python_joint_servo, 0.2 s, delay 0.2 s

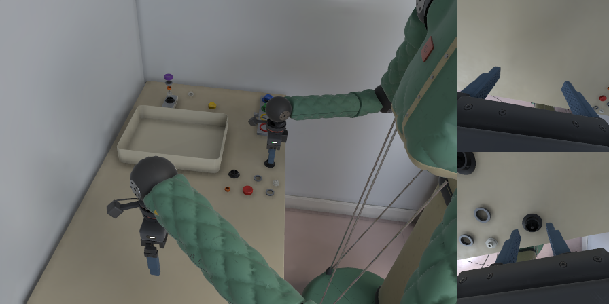R joints -8 29 -20 122 24 -101 32, 469 -246 845, 0 0 -100, 0 -100 0, 47. L joints 47 57 -54 108 68 -94 43, 716 369 1075, 0 0 -100, 0 -100 0, 110. Torso joints 916. Base. Camera 543 867 1803, 6 -75 -65, -99 -12 4
right.servo_j([-0.148, 0.515, -0.356, 2.135, 0.424, -1.767, 0.559])
right.gripper.move(0.047)
left.servo_j([0.818, 0.995, -0.945, 1.879, 1.193, -1.645, 0.743])
left.gripper.move(0.110)
torso.move(0.916)
base.move(0.000, 0.000, 0.000)

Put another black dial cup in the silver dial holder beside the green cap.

right.servo_j([-0.157, 0.510, -0.366, 2.102, 0.409, -1.727, 0.552])
